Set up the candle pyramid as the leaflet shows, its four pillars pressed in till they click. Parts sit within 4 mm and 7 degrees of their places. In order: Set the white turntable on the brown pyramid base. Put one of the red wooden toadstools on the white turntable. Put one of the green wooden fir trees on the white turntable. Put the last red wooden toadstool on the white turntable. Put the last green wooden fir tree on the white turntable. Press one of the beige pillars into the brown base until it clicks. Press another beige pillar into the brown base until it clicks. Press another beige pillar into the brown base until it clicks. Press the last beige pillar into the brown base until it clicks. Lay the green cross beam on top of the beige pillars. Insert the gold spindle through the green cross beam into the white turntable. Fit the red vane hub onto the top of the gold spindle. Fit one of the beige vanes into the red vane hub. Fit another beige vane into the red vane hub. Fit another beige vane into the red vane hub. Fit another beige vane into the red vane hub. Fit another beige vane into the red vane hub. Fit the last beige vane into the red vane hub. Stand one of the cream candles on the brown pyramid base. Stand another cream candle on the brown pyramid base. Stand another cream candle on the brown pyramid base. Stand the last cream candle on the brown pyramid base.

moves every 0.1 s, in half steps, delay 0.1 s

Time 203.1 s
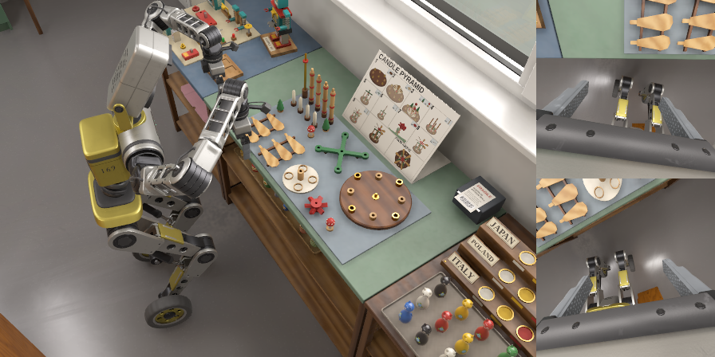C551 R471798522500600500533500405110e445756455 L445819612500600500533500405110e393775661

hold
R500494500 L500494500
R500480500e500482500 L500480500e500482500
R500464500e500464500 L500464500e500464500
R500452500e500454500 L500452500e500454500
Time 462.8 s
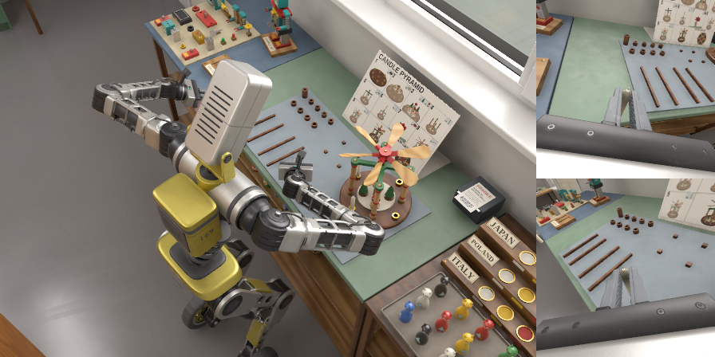C551 R516848547509542590599500490012e562820447 L437848629588542522524500403013e360787563

L443502487499506499500
L464502494500506500500
R500502500 L483500498
hold
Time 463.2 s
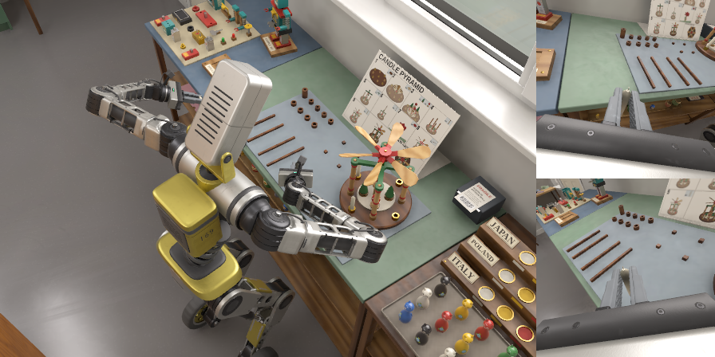C551 R516848543508542590600500492012e563820443 L424848627589542518519500402013e358785559

hold
hold
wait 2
B500500497
B500500489
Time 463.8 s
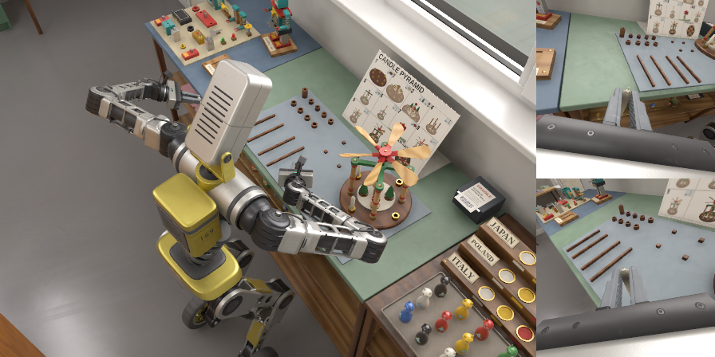C551 R516848542508542590600500491012e563820442 L423848627589542517519500402013e358785559

B500500476
L503500500 B500500463
B500500452
R501500498 B500500443
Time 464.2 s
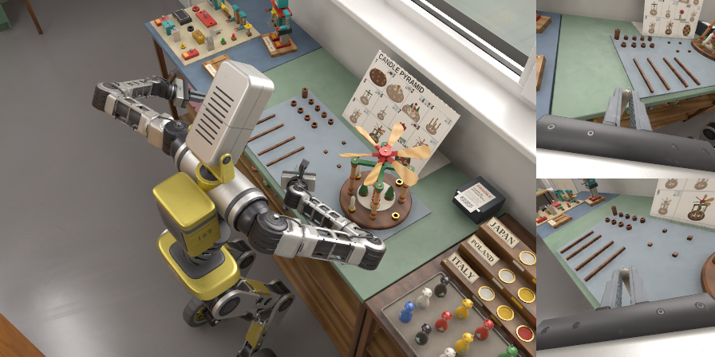C551 R520848538514542590599500485012e561820435 L434848628590542511512500401013e364785565

L502500501 B500500435
B500500429
B500500424
L500500500 B500500422
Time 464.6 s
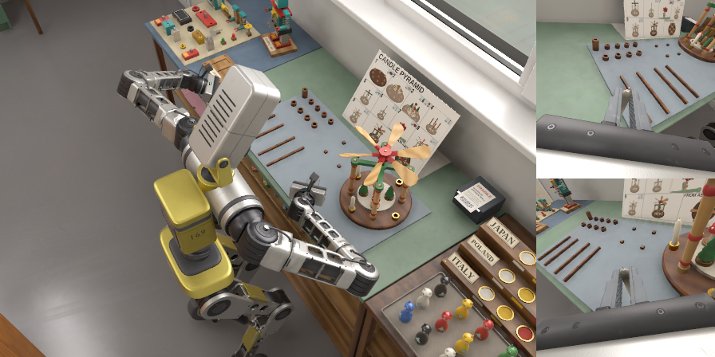C551 R532848523530542586594500467012e552820414 L464848628590542494493500400013e383785579

B500500423
B500500425
B500500429
B500500436
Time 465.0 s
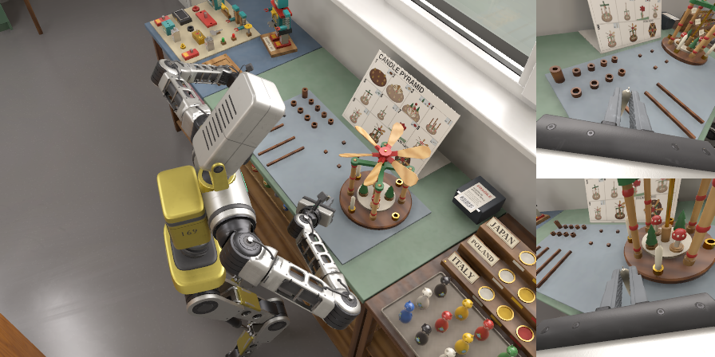C551 R542848503549542576584500446012e537820392 L500848620587542474471500404013e410785591

B500500445
B500500455
L498500500 B500500466
B500500478
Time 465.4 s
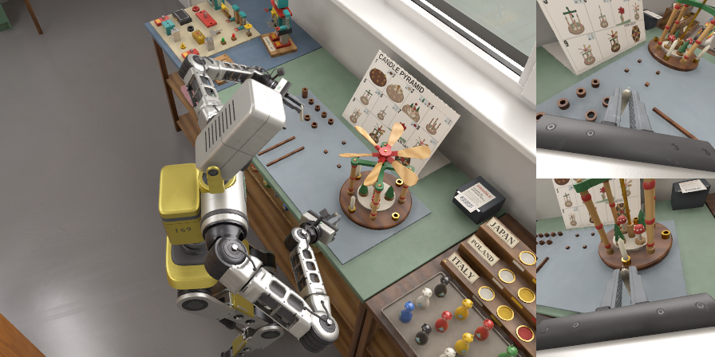C551 R546848486561542567574500433012e522820378 L525848609581542459455500411013e431785596

R500500502 L498500502 B500500490
L496500502
L498500502
hold
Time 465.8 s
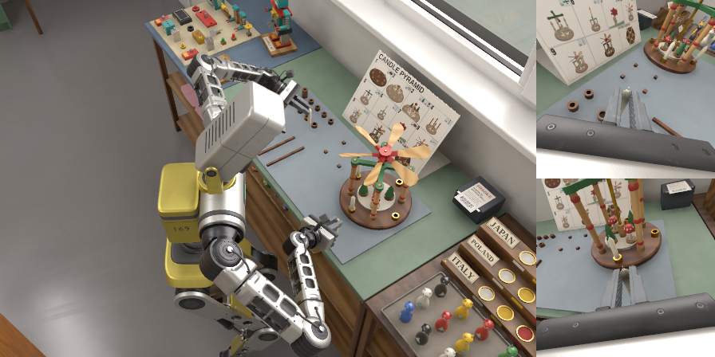C551 R546848483564542564571500430012e519820376 L530848606579542456451500413013e436785597

hold
L500500500 E502500
E517500
E545500
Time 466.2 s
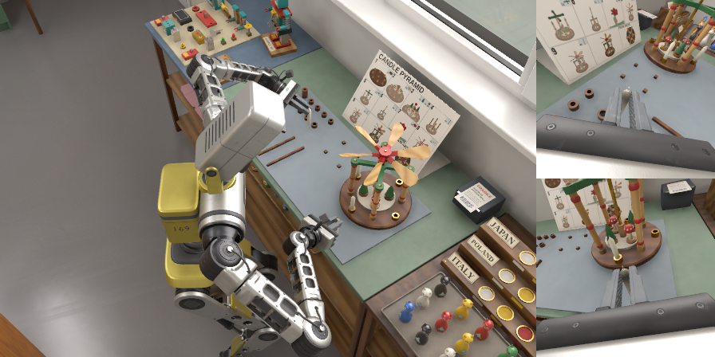C551 R546848483564542564571500430012e519820376 L530848606579542456452500413013e436785597

E578500
E600500
E603500
E585500
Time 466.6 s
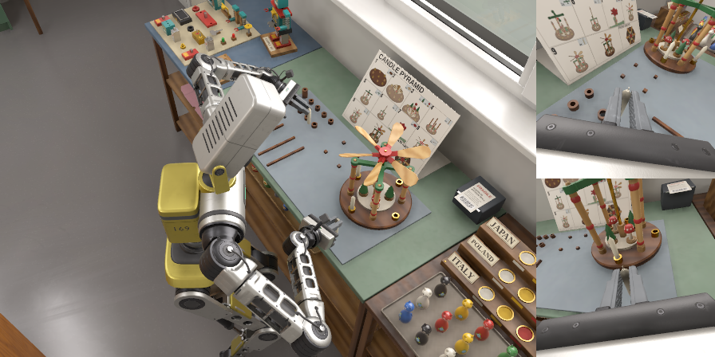C551 R546848483564542564571500430012e519820376 L530848606579542456452500413013e436785597

hold
hold
hold
hold
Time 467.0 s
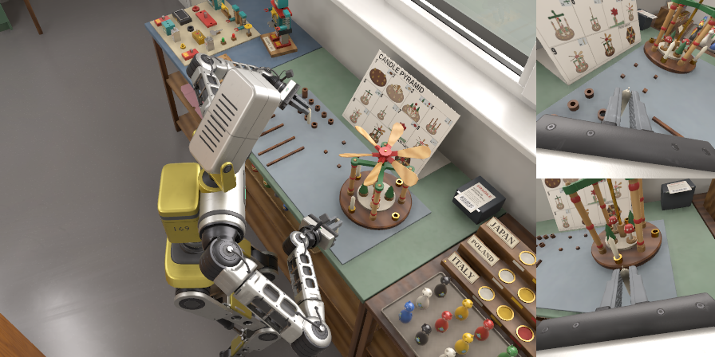C551 R546848483564542564571500430012e519820376 L530848606579542456452500413013e436785597

hold
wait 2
R512500501500498500500
R526500504500496500500
R549500508500494500500
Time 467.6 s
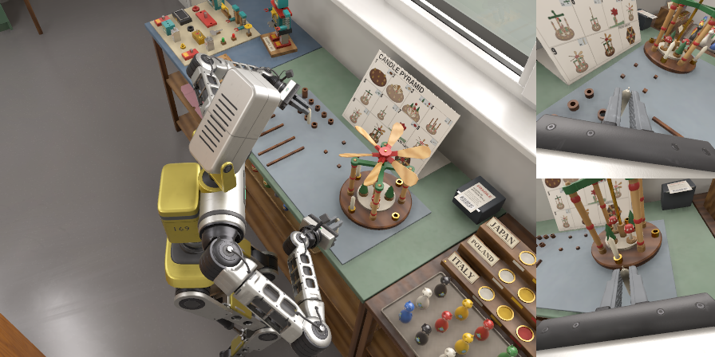C551 R547848483564542565571500430012e519820375 L530848606579542456452500413013e436785597

R568500512500492500500
R587498516500488500500e525460510
R599498517500486500500e530452517
R603498518499486502500e533450526
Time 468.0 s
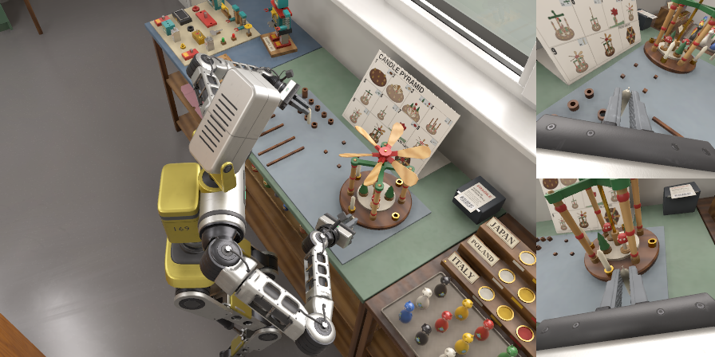C551 R564848486558542569577500436012e524811378 L530848606579542456452500413013e436785597

R600498518499486502500e534450535
R595498519500488500500e534452545
R585498522500490500500
R571498529500492500500
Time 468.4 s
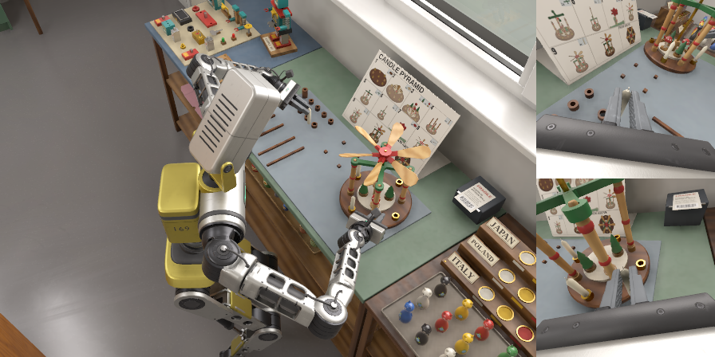C551 R583848489552543574582500443012e530804384 L530848606579542456452500413013e436785597

R555498533
R539500535500498500500
R527500531
R515500523
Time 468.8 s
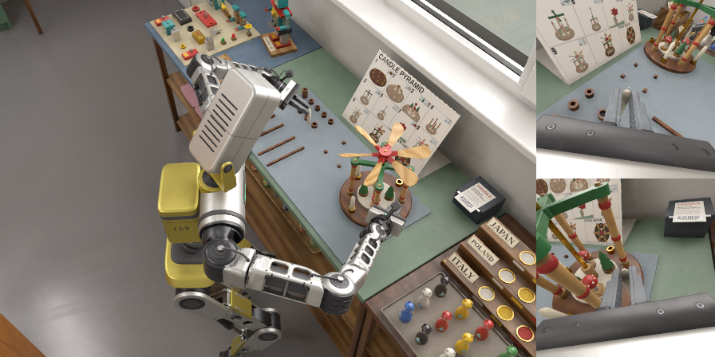C551 R596848497548543577584500446012e536797398 L530848606579542456452500413013e436785597

R509500514
R503500507
hold
R500500500
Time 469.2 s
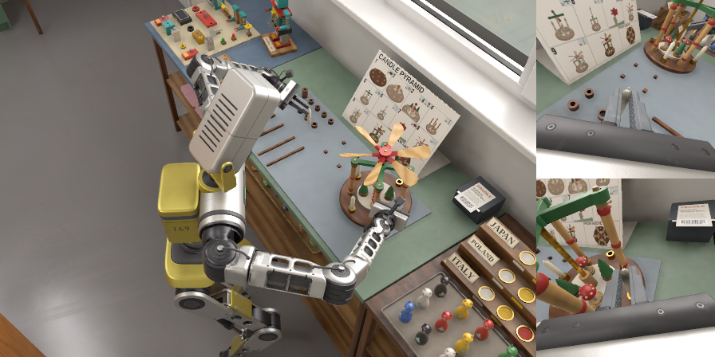C551 R598848500548543576584500446012e536797401 L530848606579542456452500413013e436785597

hold
hold
R500504500
R498508499
R498510499
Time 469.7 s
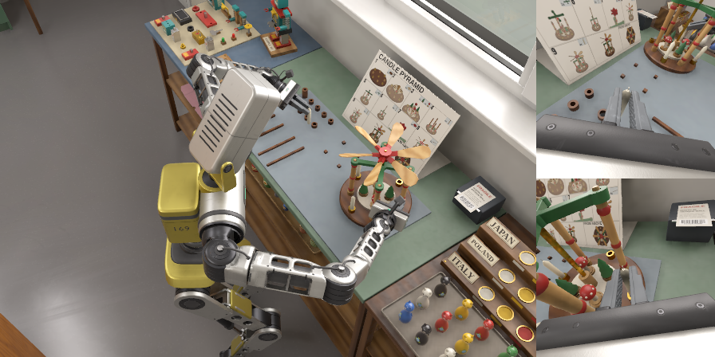C551 R598848500549543576584500446012e536797401 L530848606579542456452500413013e436785597

R501510498
R500512500
R500514500
R498516499
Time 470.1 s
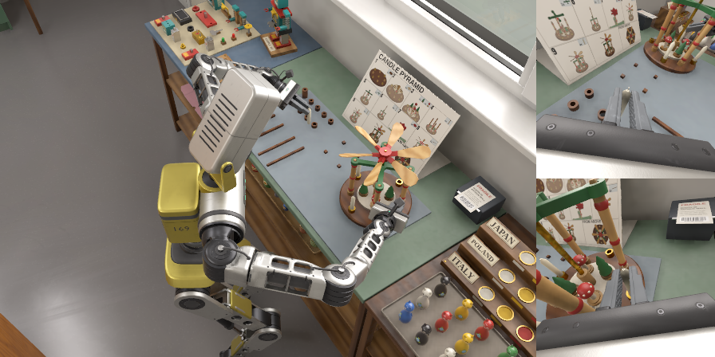C551 R598850500549542577584500446012e536799401 L530848606579542456452500413013e436785597

R500512500
R500512500
R500508500
hold
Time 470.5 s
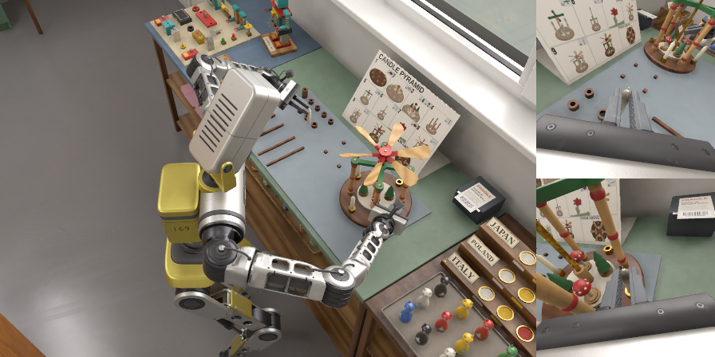C551 R598853499549543576584500446012e535801401 L530848606579542456452500413013e436785597

hold
R500500500500500500510
hold
hold
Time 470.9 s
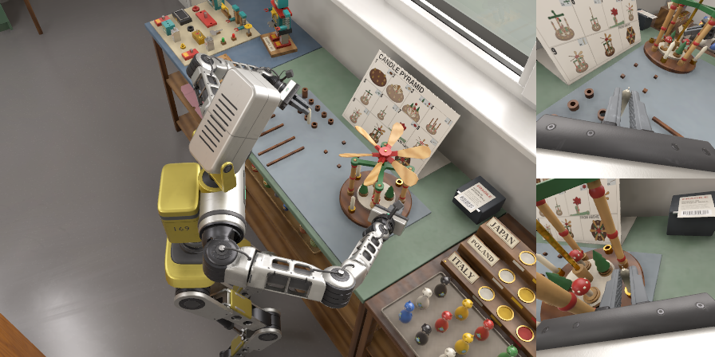C551 R598854499549543576584500446022e535802401 L530848606579542456452500413013e436785597

hold
R498500499
R496498495
R492494487
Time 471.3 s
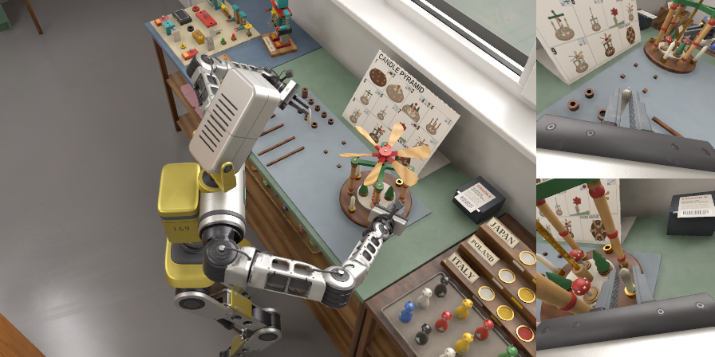C551 R597854499549543576584500446022e535802401 L530848606579542456452500413013e436785597

R482486477
R467482467500502500500
R450480459
R436480456500504500500
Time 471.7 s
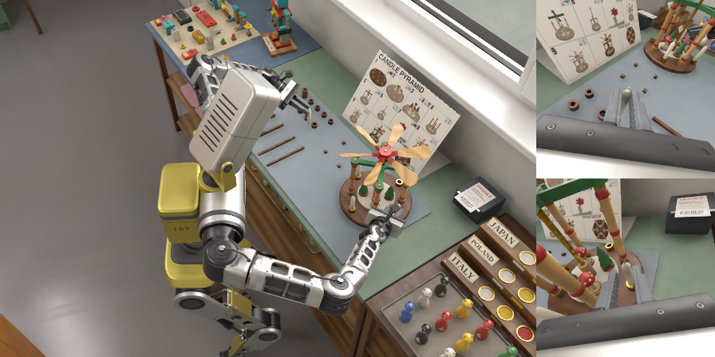C551 R592851494549543576584500445022e532802390 L530848606579542456451500413013e436785597

R423480457500506500500e467514427
R412480459500506500500e463514432
R408482461500506500500e460518436
R409482462500508500500e459520444
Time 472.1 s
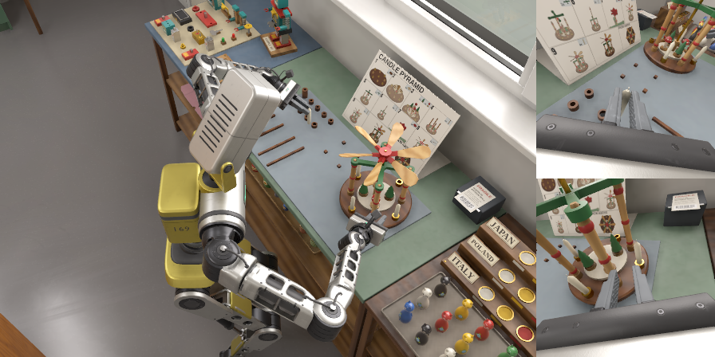C551 R577847485552543574582500442022e527804379 L530848606579542456451500413013e436785597

R418486463500506500500e462514453
R429488469500504500500e466510461
R449490478500504500500e476508475
R468494487e484506484
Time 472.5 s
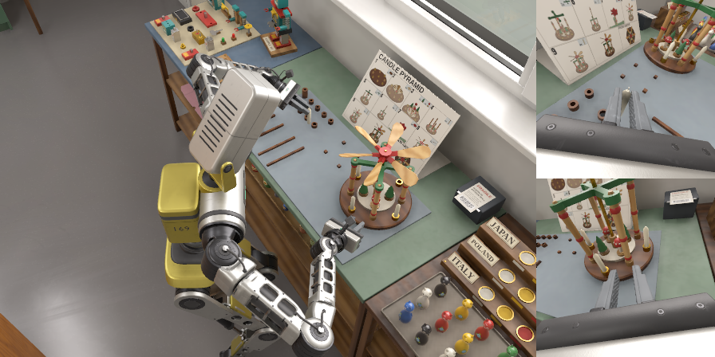C551 R560843478556543571579500439022e518807368 L530848606579542456451500413013e436785597

R485498494e493502493
R494500498e498500499
hold
hold
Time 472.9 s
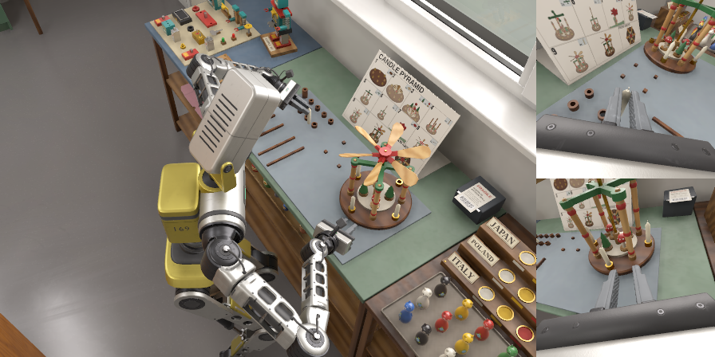C551 R555842476556543571578500438022e516808366 L530848606579542456452500413013e436785597

hold
B500500493
B500500478
L501500498 B500500462
L504500498 B500500448
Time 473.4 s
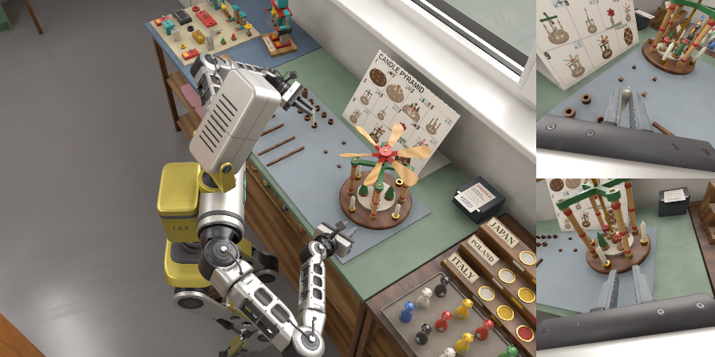C551 R555842471559543568576500435022e514808364 L535848603577542453448500415013e439785597

R501500498501502498500 B500500438
B500500431
L501500498 B500500430
R498500499 B500500433
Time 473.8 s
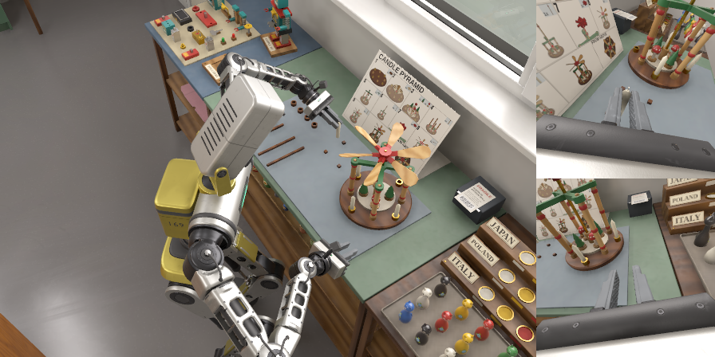C551 R554842451572542555561499421022e494808354 L559848584567542439433500426013e462785597

B500500441
B500500453
L498500501 B500500467
R501500502 L497500503 B500500484
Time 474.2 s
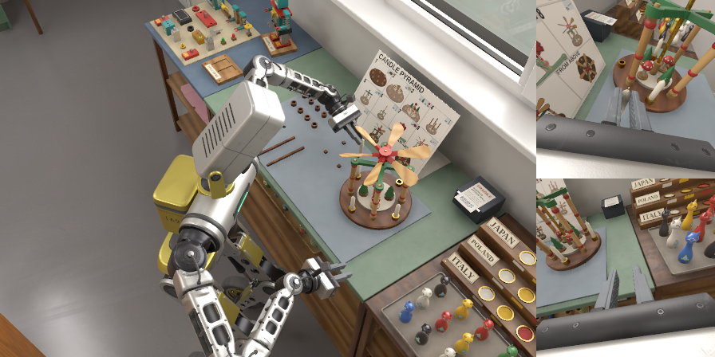C551 R549842434580542543548500412022e472809348 L576848564556542429422500438013e484785592

L497500505
R502500502
hold
hold
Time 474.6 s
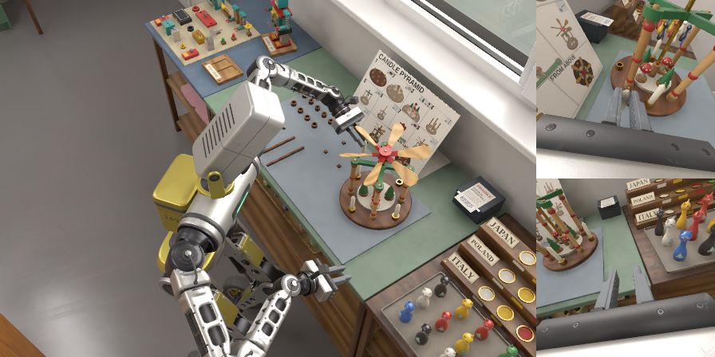C551 R549842433581542542546500411022e469809348 L577848563555542428421500439013e487785591

L511500496500504500500
L524500493500508500500
L546502487500514500500
L563502483500522500500
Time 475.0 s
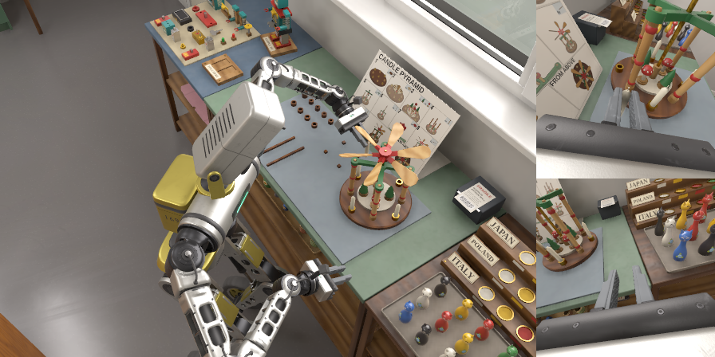C551 R549842433581542542546500411022e469809348 L581848562552542426418500442013e491786591

L575500473500528500500
L578500464500530500500
L567500447500530500500
L552502431502530502500
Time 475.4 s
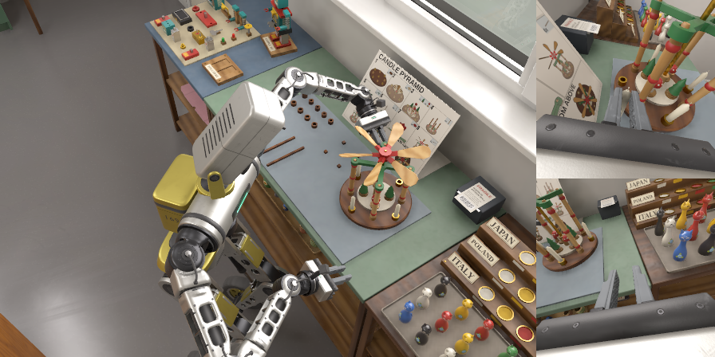C551 R549842433581542542546500411022e469809348 L598848554533542416407500464013e517794582

L535500424502528500500
L525500422500522500500
L518500434500514500500
L517500449500510500500
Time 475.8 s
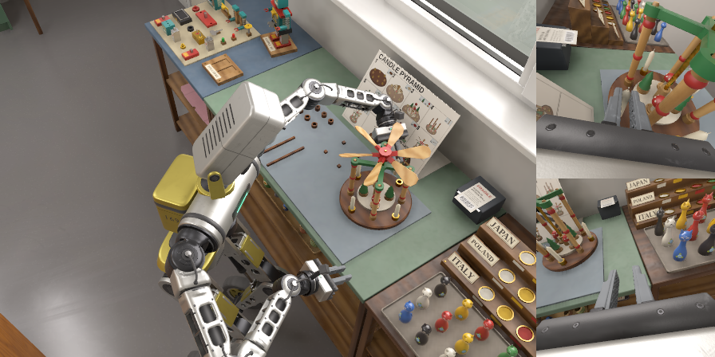C551 R549842433581542542546500411022e469809348 L603848539519543412402499479013e526797575

L513500468
L508500481
hold
hold
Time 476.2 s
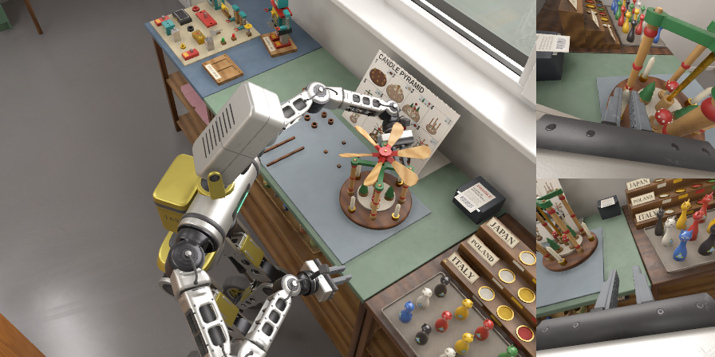C551 R549842433581542542546500411022e469809348 L605848533516543411402500482013e530798572

hold
hold
hold
L500500502
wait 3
L500502500
L502504500
L502506498
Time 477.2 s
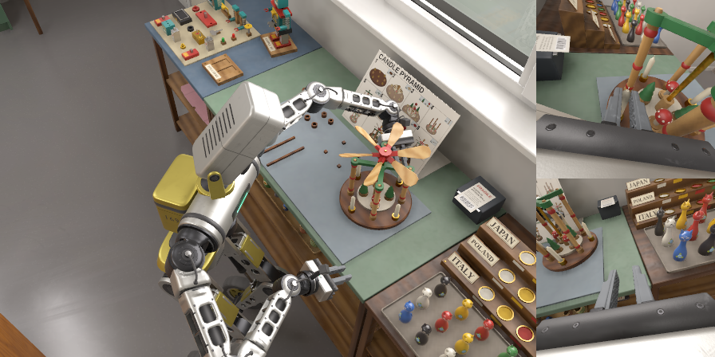C551 R549842433581542542546500411022e469809348 L605848533516543411402500482013e530798572

L500510498
L500512500
L500512500
L500510500
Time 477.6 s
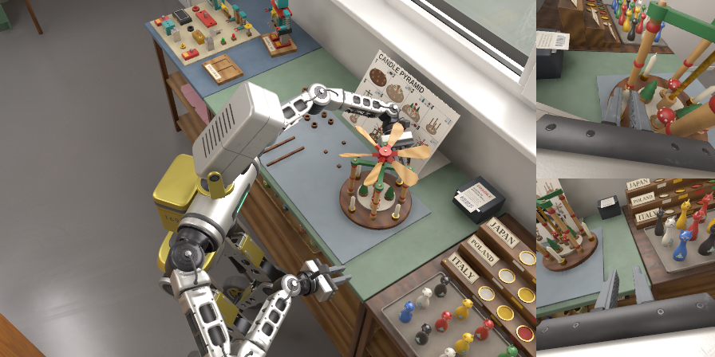C551 R549842433581542542546500411022e469809348 L606850533516543411402500482013e531799571

L500512500
L500512500
L500510500
L500506500
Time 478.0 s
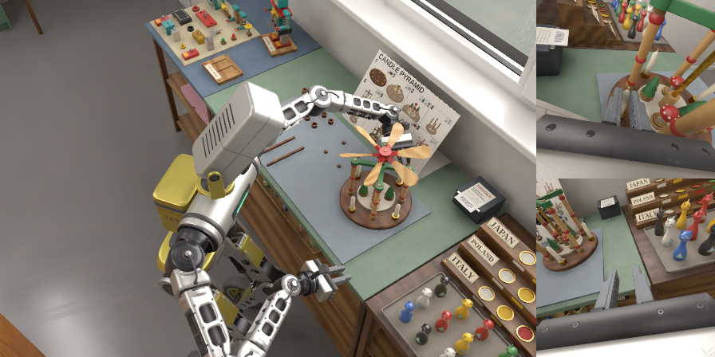C551 R549842433581542542546500411022e469809348 L606853533516543411402500482013e532800570

hold
hold
hold
L500500500500500500510
hold
